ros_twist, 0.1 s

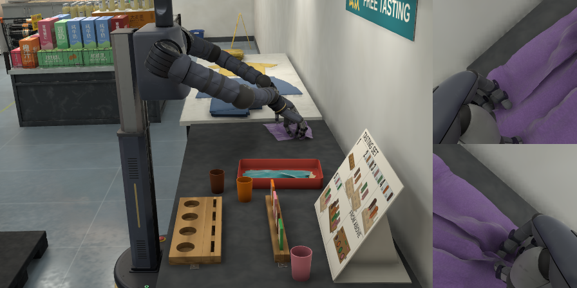R 565 163 14, 2 2 -100, 99 11 2, 11, tips 16 37 122, 21 52 124, 4 74 124, -12 61 122, -28 63 109. L 543 346 15, 1 -2 -100, -100 3 -1, 48, tips 14 -11 125, 21 -64 124, 4 -85 125, -12 -76 121, -28 -90 109. Base. Camera 378 -2024 785, -7 94 -35, 100 6 -4

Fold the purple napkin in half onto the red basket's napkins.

right_twist: {linear: {x: 0.000, y: 0.000, z: 0.000}, angular: {x: 0.00, y: 0.00, z: 0.00}}
right_gripper: {position: 0.000}
right_thumb: {thumb_x: 0.000, thumb_y: 0.000, thumb_z: 0.000}
right_index: {index_x: 0.000, index_y: 0.000, index_z: 0.000}
right_middle: {middle_x: 0.000, middle_y: 0.000, middle_z: 0.000}
right_ring: {ring_x: 0.000, ring_y: 0.000, ring_z: 0.000}
right_little: {little_x: 0.000, little_y: 0.000, little_z: 0.000}
left_twist: {linear: {x: 0.000, y: 0.000, z: 0.000}, angular: {x: 0.00, y: 0.00, z: 0.00}}
left_gripper: {position: 0.025}
left_thumb: {thumb_x: 0.001, thumb_y: -0.020, thumb_z: -0.006}
left_index: {index_x: 0.000, index_y: 0.016, index_z: -0.003}
left_middle: {middle_x: 0.000, middle_y: 0.022, middle_z: -0.005}
left_ring: {ring_x: 0.000, ring_y: 0.019, ring_z: 0.000}
left_little: {little_x: 0.000, little_y: 0.000, little_z: 0.000}
cmd_vel: {linear: {x: 0.000, y: 0.000}, angular: {z: 0.00}}
